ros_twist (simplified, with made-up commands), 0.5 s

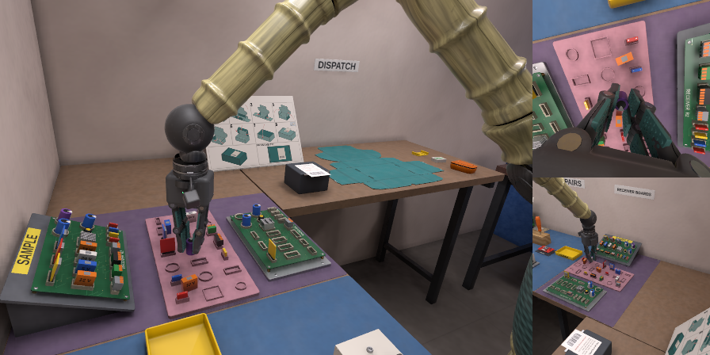R 777 -211 73, 1 0 -100, 100 -7 1, 17. Base. Camera 650 370 448, -3 -93 -37, -100 1 6

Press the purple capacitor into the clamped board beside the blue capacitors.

twist: {linear: {x: -0.048, y: -0.111, z: 0.040}, angular: {x: 0.01, y: -0.01, z: -0.69}}
gripper: {position: 0.000}
cmd_vel: {linear: {x: 0.000, y: 0.000}, angular: {z: 0.000}}
